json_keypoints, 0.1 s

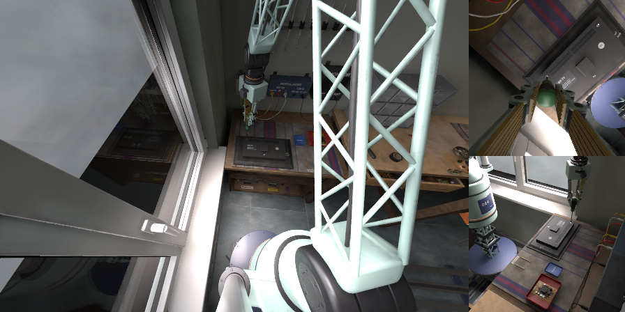R 715 196 243, 0 0 -100, -80 -60 0, 30. Camera 49 217 882, 54 5 -84, 9 -100 0
{"arm": {"points": [715.2, 195.1, 363.4, 734.9, 210.7, 243.3, 694.4, 180.5, 243.4]}}

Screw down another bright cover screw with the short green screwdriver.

{"arm": {"points": [715.1, 196.2, 361.4, 724.3, 198.6, 241.4, 705.0, 193.0, 241.5]}}
